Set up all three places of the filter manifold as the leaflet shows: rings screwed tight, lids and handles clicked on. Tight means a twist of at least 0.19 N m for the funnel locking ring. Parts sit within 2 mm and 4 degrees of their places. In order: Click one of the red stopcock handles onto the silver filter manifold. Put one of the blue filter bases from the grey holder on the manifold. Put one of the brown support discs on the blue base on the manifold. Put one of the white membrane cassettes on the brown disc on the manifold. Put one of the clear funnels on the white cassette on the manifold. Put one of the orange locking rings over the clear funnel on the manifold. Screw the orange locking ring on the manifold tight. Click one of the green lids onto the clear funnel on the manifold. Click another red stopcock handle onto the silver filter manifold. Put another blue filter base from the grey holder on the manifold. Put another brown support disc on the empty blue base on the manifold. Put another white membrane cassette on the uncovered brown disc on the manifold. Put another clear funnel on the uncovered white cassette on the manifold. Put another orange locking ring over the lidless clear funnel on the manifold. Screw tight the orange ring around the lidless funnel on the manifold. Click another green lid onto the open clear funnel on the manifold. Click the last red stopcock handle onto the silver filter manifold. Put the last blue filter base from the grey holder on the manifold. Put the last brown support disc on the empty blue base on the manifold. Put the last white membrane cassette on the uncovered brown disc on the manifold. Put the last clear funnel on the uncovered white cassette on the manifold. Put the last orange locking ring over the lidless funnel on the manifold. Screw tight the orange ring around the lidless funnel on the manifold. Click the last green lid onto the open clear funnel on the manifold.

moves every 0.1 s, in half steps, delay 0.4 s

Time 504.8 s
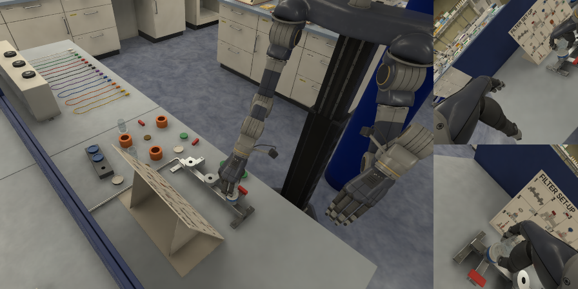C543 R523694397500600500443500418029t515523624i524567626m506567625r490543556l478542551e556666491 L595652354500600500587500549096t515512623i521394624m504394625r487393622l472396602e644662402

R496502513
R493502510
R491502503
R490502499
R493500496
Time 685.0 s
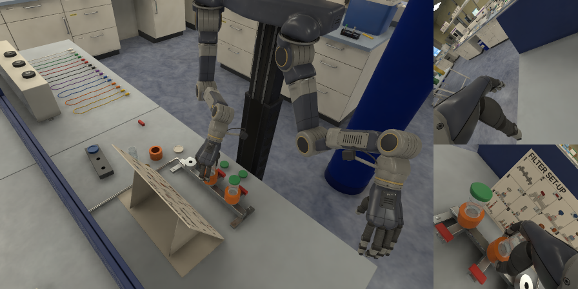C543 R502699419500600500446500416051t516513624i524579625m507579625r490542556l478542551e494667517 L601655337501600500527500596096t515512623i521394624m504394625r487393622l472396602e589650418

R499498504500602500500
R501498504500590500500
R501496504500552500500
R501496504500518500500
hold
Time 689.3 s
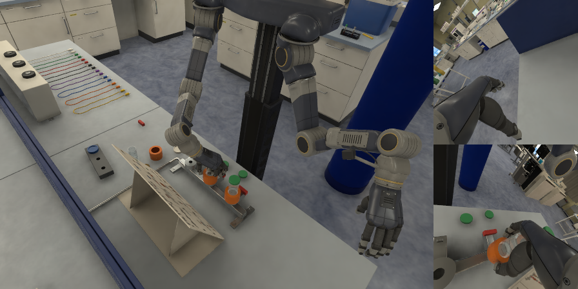C543 R502698420500600500600500502060t515509624i524584625m506585625r490540566l478539560e478651491 L601655337501600500527500596096t515512623i521394624m504394625r487393622l472396602e589651418

Rt500515498i499492499m500493499r500500497
Rr500500497l501500498
R501498502500506500500t501515498r500500497l500500498
R501500502500538500500r500500497l500500498
R501500502500578500500t501516498l500500498
R501500502500598500500r500501497l500501498
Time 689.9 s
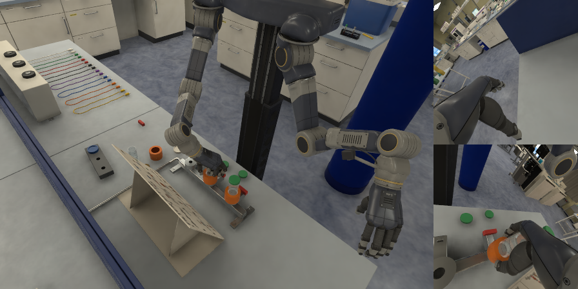C543 R502698419500600500600500502052t515513625i524580625m506580625r490540562l479540557e478651491 L600655337501600500527500596096t515512623i521394624m504394625r487393622l472396602e589650418

R499500502499602502500
R499500502499602502500
R499500502500602500500r499501499l500501498
R499500502498600499500
R499500502498598501500
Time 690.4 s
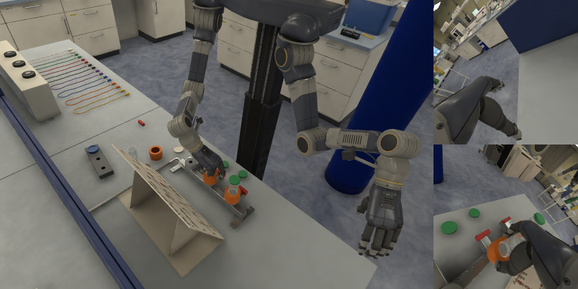C543 R502698419500600501584500446051t515513624i524579625m507580625r490541558l479540553e483662508 L601655337501600500527500596096t515512623i521394624m504394625r487393622l472396602e589650418

R499500502499596502500t502516498r500502499
R497500503499596502500
R497500503499598502500
R498500501499600502500e530488457
R497500503500602500500
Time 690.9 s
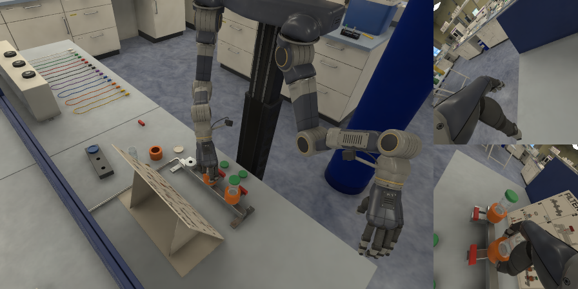C543 R502699419501600500515500401051t515513624i524579625m507580625r490542556l478542551e490667520 L601655337501600500527500596096t515512623i521394624m504394625r487393622l472396602e589650417

R497500503500602500500
R497500503500602500500
R497500503500600500500
R497500503502600501500
R497500503502600501500
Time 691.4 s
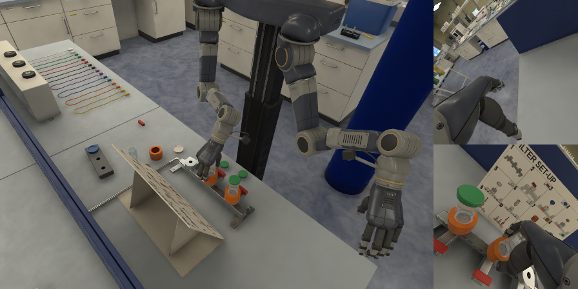C543 R502699419500600500429500429051t516514624i524580625m507580625r490543556l478542551e497665512 L601655337501600500527500596096t515512623i521394624m504394625r487393622l472396602e589650417

R498498506500570500500
R498498506500530500500
hold
hold
R501498504500500500500
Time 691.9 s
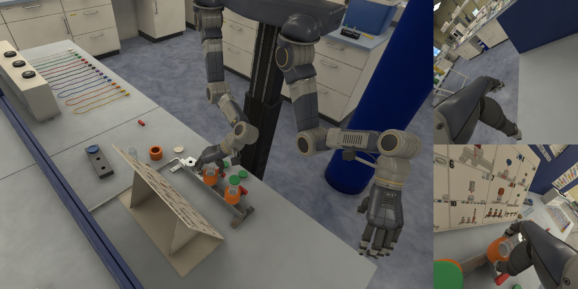C543 R502699419500600500403500524051t516513624i524579625m507579625r490543556l478542551e510649489 L601655337501600500527500596096t515512623i521394624m504394625r487393622l472396602e589651418

hold
R499498504
hold
hold
R501498504500500500500
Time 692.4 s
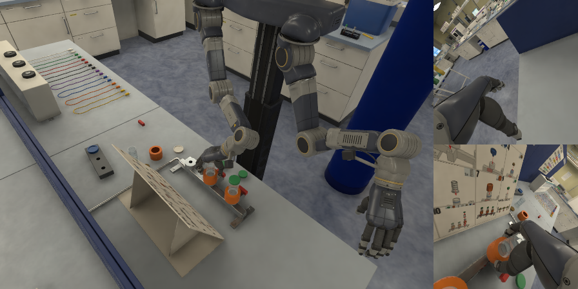C543 R502699419499600500405499531051t516513624i524579625m507579625r490543556l478542551e510648488 L601655337501600500527500596096t515512623i521394624m504394625r487393622l472396602e589651418

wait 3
Rt500510499i499496500m500497500
Rt500502500i500499500m500499500
Rt500499500i500501500m500501500
Rt500497500i500502500m500502500
Rt500497500i500503500m500504500
Rt499496500i500504500m500504500r500499501l500499501
Rt499498500r500499502
Rr500498506l501498505
R498500501499484498500t499500500r500499504l501499504
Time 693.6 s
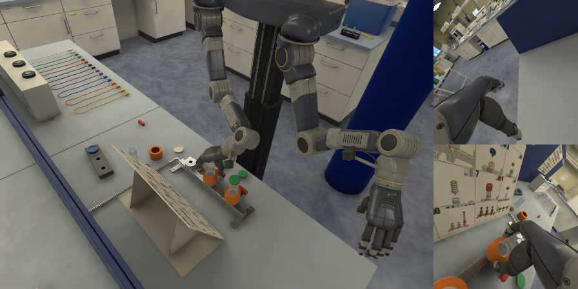C543 R502699420499600500405499531056t517510625i524582625m507582626r490543556l478542551e510648487 L601655337501600500527500596096t515512623i521394624m504394625r487393622l472396602e589651418

R498500501499448498500r500499507
R497500503500418500500r500499505l500500502
R499498504500406500500r500499503
R501498504500402500500r500500502l500500502
R501500502500400500500r500500501
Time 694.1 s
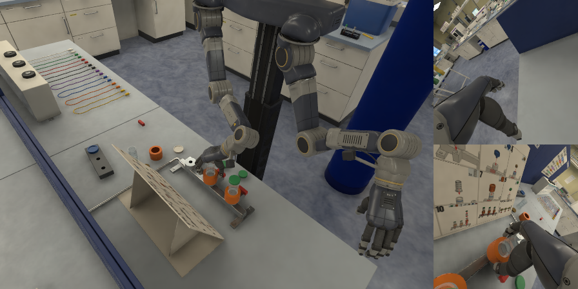C543 R502699419500600500402500521062t515508625i524585625m507585626r490541561l479540555e509649489 L601655337501600500527500596096t515512623i521394624m504394625r487393622l472396602e589651418

R501500502500400500500l500500502
R501498502500400500500
R501498502499400498500l501500501
R499500502499402498500l501500501
R499500502498404499500
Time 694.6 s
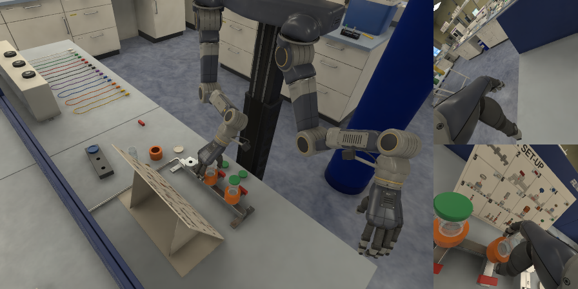C543 R502699419500600501424500435062t515508625i524585625m507585626r490540566l478540558e499663508 L601655337501600500527500596096t515512623i521394624m504394625r487393622l472396602e589650418

R499498502500404500500
R499498502501404498500
R499500502501402498500
R499500502501400498500
R501498502501398498500
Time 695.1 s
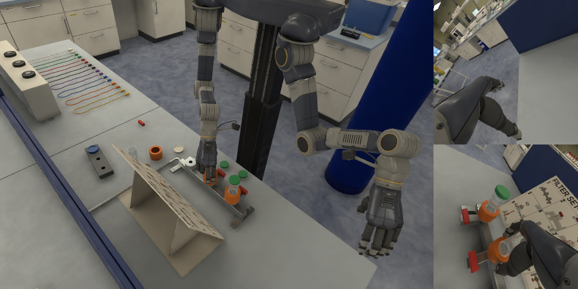C543 R502699420499600501516501401062t515508625i524585625m507585626r490540566l479539559e490667519 L601655337501600500527500596096t515512623i521394624m504394625r487393622l472396602e589650417

R501498502501398498500
R499498504501400498500
R499496504501404498500
R499494504501438498500
hold
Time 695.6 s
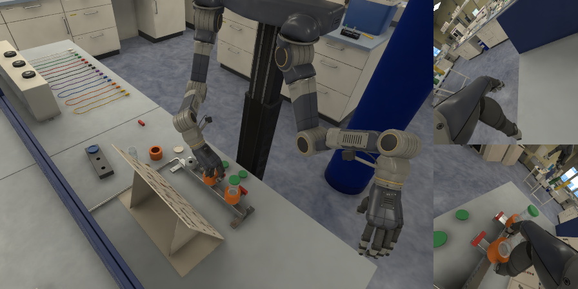C543 R503699419499600500585501448062t515508625i524585625m507585626r490540566l479539559e483662508 L601655337501600500527500596096t515512623i521394624m504394625r487393622l472396602e589650417

R501500504500496500500
hold
R499498504
hold
Rt500503500i500497500m500496500
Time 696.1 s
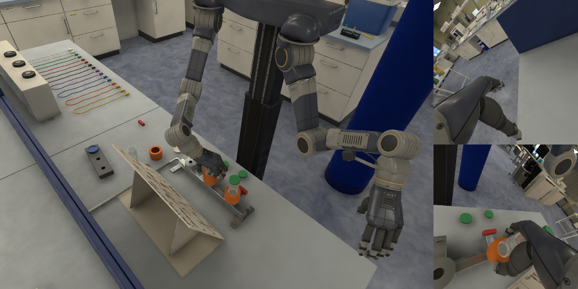C543 R502699419500600500600500502062t515508625i524585625m507585626r490540566l479539559e478651491 L601655337501600500527500596096t515512623i521394624m504394625r487393622l472396602e589651418

Rt500511500i500488500m500488500
Rt500511500
Rt500499500i499499500m500499500
Rt500506499i499499499m500498498r500500499
Rt501513498i499495499m499494498r500500497l500500497
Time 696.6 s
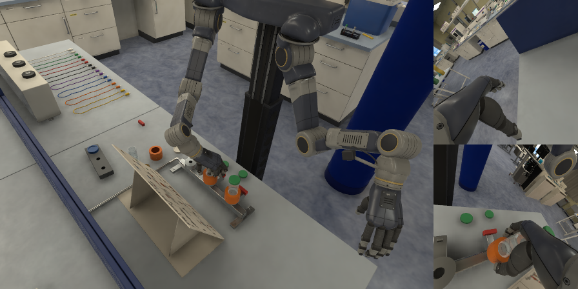C543 R502698419500600500600500502054t515511625i524581626m507580626r490540566l479539559e478651491 L601655337501600500527500596096t515512623i521394624m504394625r487393622l472396602e589650418

Rt501519498i499492499m499491498
Rt501517498i499491499r500500497
R501498502500506500500t501518498i499490499m500489498r500500497l501501498
R501500502500540500500r500500497l501501498
R501500502499578502500m500490498r500500497l501501498
R499500504499596502500r500500497l500500498
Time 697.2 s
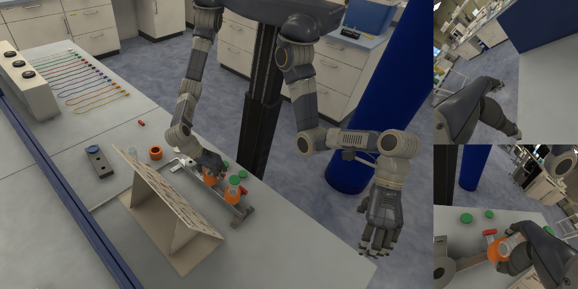C543 R502699419500600500600500502052t515513624i524580625m506579625r490540564l479540557e478651491 L601655337501600500527500596096t515512623i521394624m504394625r487393622l472396602e589650418

R499500502498600499500
R499500502498602499500t502518497r500501497l500500498
R499500502499602502500
R499500502499600502500
R499500504500596500500r499501499l500501499
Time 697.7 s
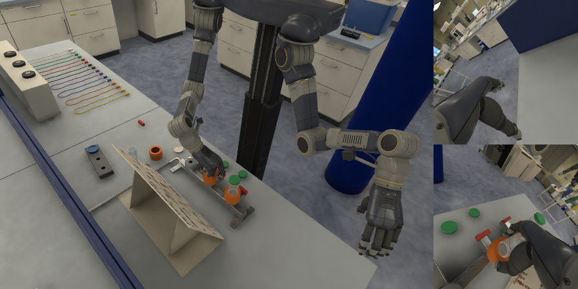C543 R502699419500600501589501455051t514513624i524579625m506579625r490540560l479541554e481660503 L601655337501600500527500596096t515512623i521394624m504394625r487393622l472396602e589650418

R499500504500596500500e537506517
R499500504499596502500
R499500504501598502500r500502499
R499500504502600501500
R499500504500602500500
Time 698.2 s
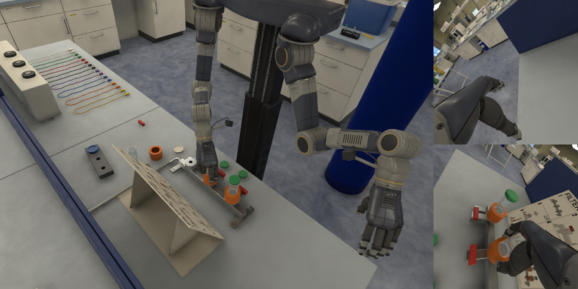C543 R502699419501600500515500401051t515513624i524579625m506579625r490541557l479541552e490667520 L601655337501600500527500596096t515512623i521394624m504394625r487393622l472396602e589650417

R499500504499602502500
R499498504501602502500
R496498505500602500500t505518498
R498498506500602500500
R499498504500600500500t512519498
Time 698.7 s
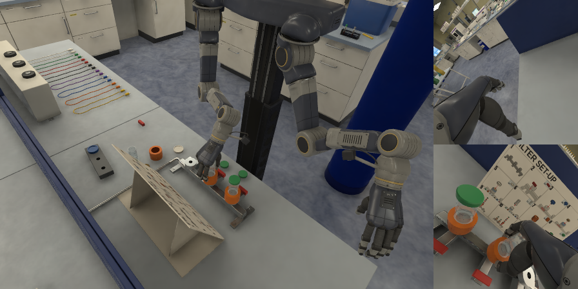C543 R502699419501600500429500429051t514513624i524579625m506579625r490543556l478542551e498665513 L601655337501600500527500596096t515512623i521394624m504394625r487393622l472396602e589650418

R500496500500570500500t515519498
R501496498498530499500t517518498
Rt519518499i498491499m500494499
hold
R499500502500500500500
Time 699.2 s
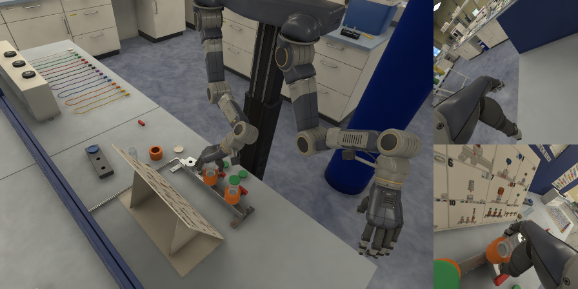C543 R502699420500600500401499517048t506514623i525578625m506576625r490543556l478542551e509652492 L601655337501600500527500596096t515512623i521394624m504394625r487393622l472396602e589651418

hold
Ri497490498m499494498
hold
hold
R497498495t508508500i499495500m500498500
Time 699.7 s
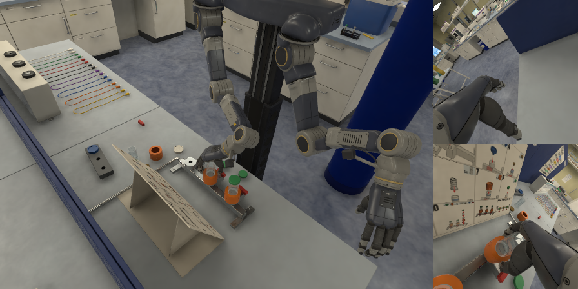C543 R502699422499600502404498528046t509515624i525578625m507575625r490543556l478542551e511649489 L601655337501600500527500596096t515512623i521394624m504394625r487393622l472396602e589650418

R497496489496504499500t500501500i501500500m501500500
R495496488t500499500i501501500m501502500
R497496491496502499500t502497500i500503500m500503500
Rt503497500i500504500m500503500
R499498498t505494500i500507500m500508500r500499502l500499501
Rt507495501i500504500m500509500r500496503l500498504
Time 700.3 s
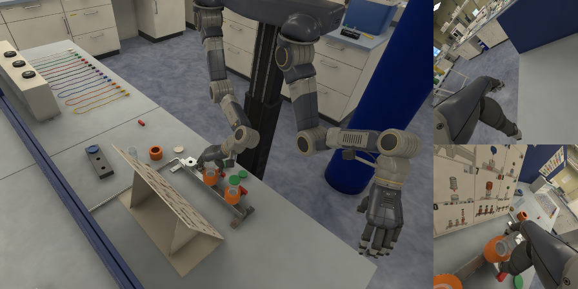C543 R502699421499600501404499529048t506515624i524579625m506576625r490543556l478542551e511649488 L601655337501600500527500596096t515512623i521394624m504394625r487393622l472396602e589650417

Rt507497501m500506500r500499505l500499503
Rt504500500i499500500m500501500r500499504l501499505
Rr500501505
Rl501499504
R499498502r500500502l500500502
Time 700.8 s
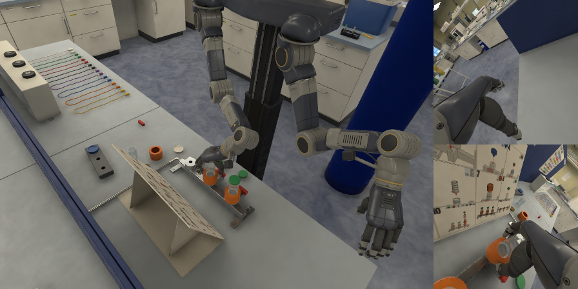C543 R502699419500600500405500530063t511508624i525586625m506585625r490541558l478540553e510648488 L601655337501600500527500596096t515512623i521394624m504394625r487393622l472396602e589650417

Rr500500502
Rl500500501
R501486504r500500501
R501468504r500499501
R501444502
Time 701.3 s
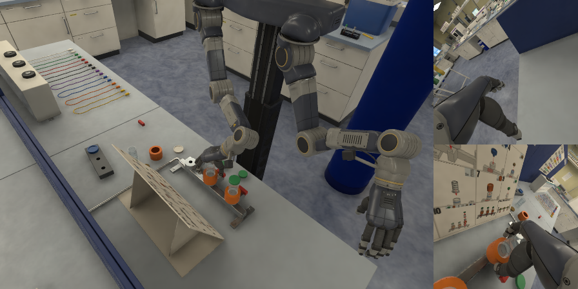C543 R502699419500600500405500530063t515508624i524586625m506586625r490541564l478539559e510648488 L601655337501600500527500596096t515512623i521394624m504394625r487393622l472396602e589650418

R499416502500496500500
R499416502500486500500e513494498
R499448504500474500500
R500474506500466500500
R501480504500464500500
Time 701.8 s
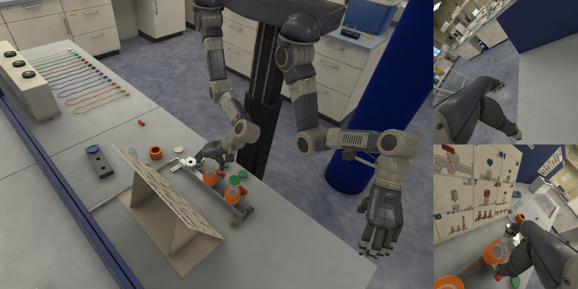C543 R502689419500600500404500529063t515508624i524586625m506586625r490540566l478539560e510648488 L601655337501600500527500596096t515512623i521394624m504394625r487393622l472396602e589650418

R501480504500464500500
R503480505500464500500
R506480506500464500500
R508482507500464500500
R512484510500464500500
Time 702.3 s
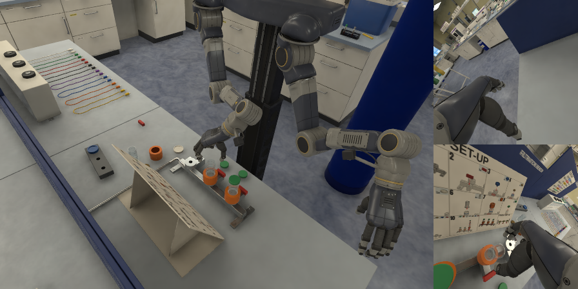C543 R502677419500600500400500502063t515508624i524586625m506586625r490540566l478539560e510651491 L601655337501600500527500596096t515512623i521394624m504394625r487393622l472396602e589650418

R515488513500464500500
R515492513500464500500
R515494511500464500500
R517496512500462500500
R519498514500462500500
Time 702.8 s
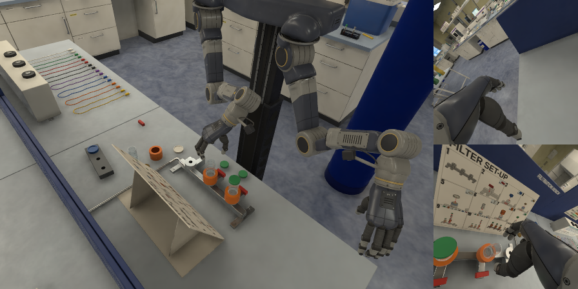C543 R504673421500600500405500467063t515508624i524586625m506586625r490540566l478539560e507656496 L601655337501600500527500596096t515512623i521394624m504394625r487393622l472396602e589650418

R519498514498464499500
R517498512498464499500
R519500512500464500500
R519502514500464500500
R517500513500464500500
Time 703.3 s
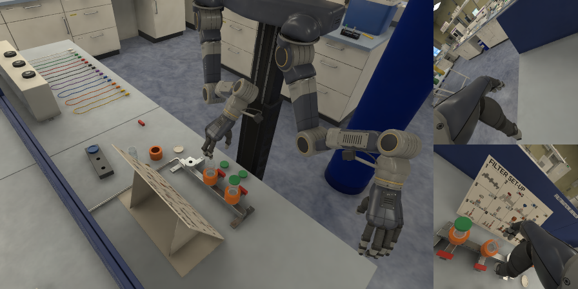C543 R509672423500600500423500436063t515508624i524586625m506586625r490540566l478539560e504660502 L601655337501600500527500596096t515512623i521394624m504394625r487393622l472396602e589650418

R517500513500464500500
R517502513501464498500
R517502513501464498500
R517502512498464499500
R519502512498464499500
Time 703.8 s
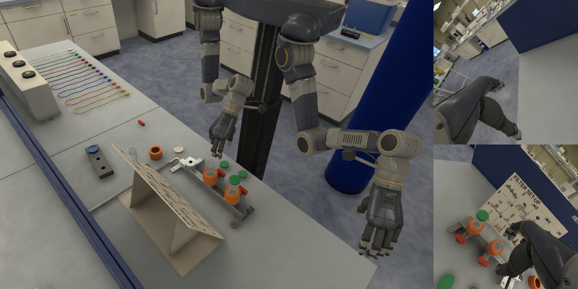C543 R514672426499600500450500414063t515508624i524586625m506586625r490540566l478539560e501663509 L601655337501600500527500596096t515512623i521394624m504394625r487393622l472396602e589650418

R519504514500464500500
R517504513500464500500
R517504513500464500500
R517504512500464500500
R517506512501464498500
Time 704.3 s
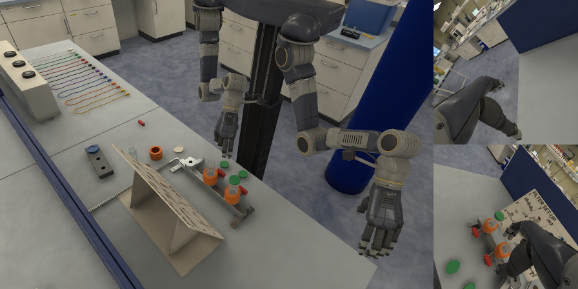C543 R520673429500600500486500401063t515508624i524586625m506586625r490540566l478539560e497666515 L601655337501600500527500596096t515512623i521394624m504394625r487393622l472396602e589650417

R517506512501464498500
R515506513500462500500
R515508513500462500500
R515508513498464499500
R517508512498464499500
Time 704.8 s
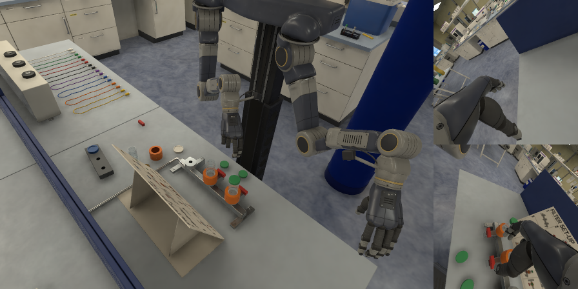C543 R524675431500600500517500402063t515508624i524586625m506586625r490540566l478539560e496667517 L601655337501600500527500596096t515512623i521394624m504394625r487393622l472396602e589650417

R524522516500470500500
R541542525501480498500
R548566529501488498500
R540586527
R526574518
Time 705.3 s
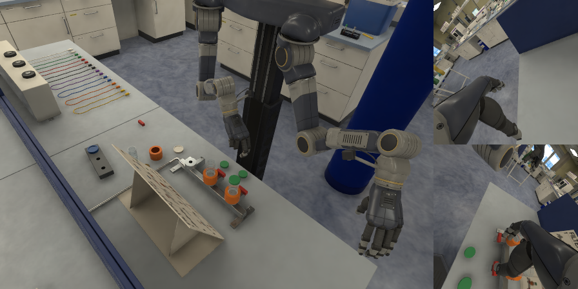C543 R529677434500600499550500414063t515508624i524586625m506586625r490540566l478539560e494667518 L601655337501600500527500596096t515512623i521394624m504394625r487393622l472396602e589650417

R510534509
hold
hold
R499500502
R501512504
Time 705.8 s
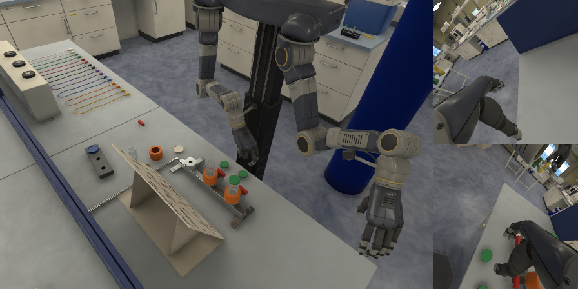C543 R538695440500600501557500418063t515508624i524586625m506586625r490540566l478539560e494669527 L601655337501600500527500596096t515512623i521394624m504394625r487393622l472396602e589650418

R503534505
R503536505
R501518504
hold
hold
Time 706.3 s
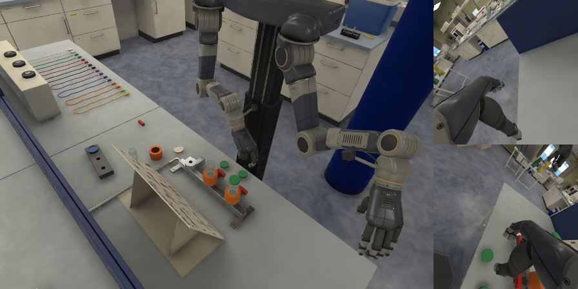C543 R539699439500600500557500418063t515508624i524586625m506586625r490540566l478539560e494669529 L601655337501600500527500596096t515512623i521394624m504394625r487393622l472396602e589650417

R499516502t500503500i500497500m500497500
R499534504t501506500i500498500m500498500
R499548504t500503500i500498500m500498500
R499556504t500505500i500498500m500498500
R499560504t500499500i500499500m500499500
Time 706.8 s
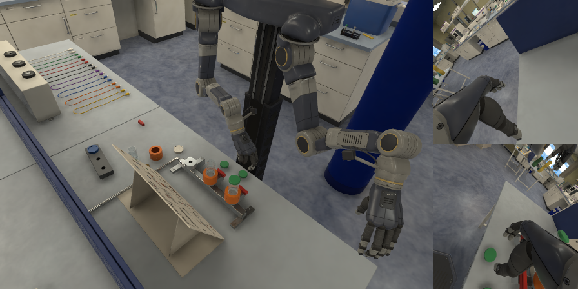C543 R539703440500600500557500418062t515508624i524585625m506585625r490540566l478539560e494669530 L601655337501600500527500596096t515512623i521394624m504394625r487393622l472396602e589650417

R501558502
R501540502
R501522504
R499508504
hold
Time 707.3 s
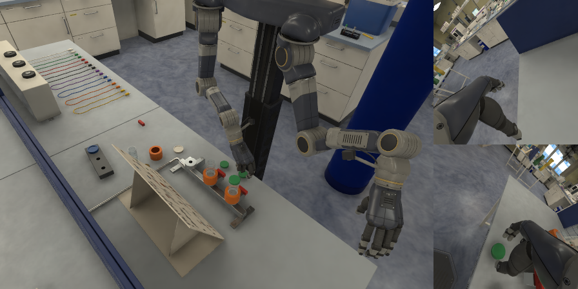C543 R538716440500600501557500418055t515512624i524583625m506583625r490540566l478539560e494669532 L601655337501600500527500596096t515512623i521394624m504394625r487393622l472396602e589650417

R499498502
hold
Rt500504500i500496500m500496500
Rt500512500i500488500m500488500
Rt500512500i500488500m500488500
Rt500511500i500488500m500488500
Rt500502500i500495500m500499500
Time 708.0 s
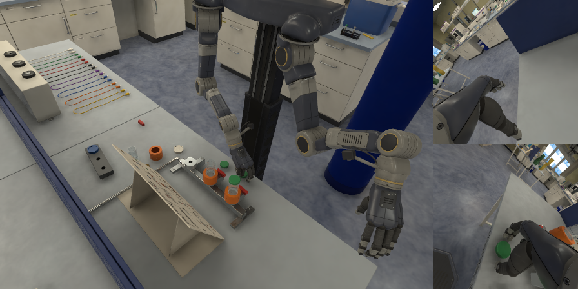C543 R538721440500600500557500418057t515511624i524583625m506583625r490540566l478539560e494669532 L601655337501600500527500596096t515512623i521394624m504394625r487393622l472396602e589650417

Ri500499500m500499499
Rt501509498i499498499m500497498r500501498l501500498
Rt501514497i499495498m500493498r500500497
Ri499494498r500500497l501500497
Rt501514497i499492498m500491498r500500497
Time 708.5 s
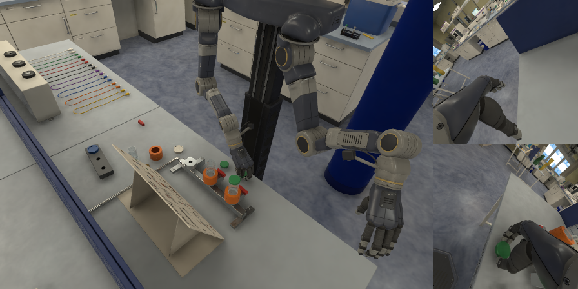C543 R538721440500600500557500418036t515520625i524570626m506571626r490540566l478539560e494669532 L601655337501600500527500596096t515512623i521394624m504394625r487393622l472396602e589650417

Rr500500497l501500497
Rr500500497
Rr500500497l500500498
Rr500501497l500500498
R499496502
